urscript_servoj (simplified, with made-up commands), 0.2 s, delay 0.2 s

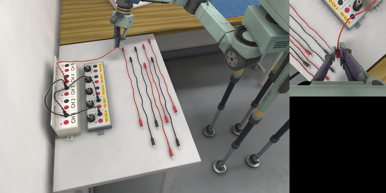R joints 73 101 -72 88 -69 90 -32, 751 -186 94, 23 27 -94, 79 -62 1, 10. Torso joints 568. Base. Camera 728 667 772, -7 -61 -79, -99 12 0
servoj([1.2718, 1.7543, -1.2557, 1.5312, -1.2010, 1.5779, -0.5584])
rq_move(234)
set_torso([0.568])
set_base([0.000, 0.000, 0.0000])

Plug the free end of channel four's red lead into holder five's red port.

servoj([1.3830, 1.6813, -1.2204, 1.8075, -1.3211, 1.2685, -0.0903])
rq_move(239)
set_torso([0.571])
set_base([0.000, 0.000, 0.0004])
